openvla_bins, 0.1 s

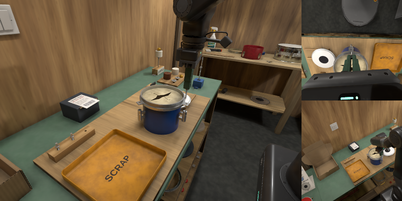R 122 -53 531, -2 87 50, -41 45 -80, 5. Base. Camera 1230, 2 -87 -49

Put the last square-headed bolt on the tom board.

110 126 125 128 130 129 0 128 128 128
